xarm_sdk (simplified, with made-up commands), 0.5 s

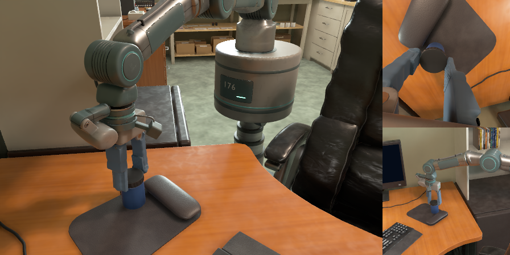R 818 118 76, 9 1 -100, 97 21 10, 54. Camera 1096 528 468, -68 -55 -48, -63 78 -1
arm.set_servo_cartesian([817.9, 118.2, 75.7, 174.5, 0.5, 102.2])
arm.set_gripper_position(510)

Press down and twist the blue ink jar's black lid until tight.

arm.set_servo_cartesian([818.5, 109.4, 65.6, 174.0, 0.6, 84.5])
arm.set_gripper_position(418)
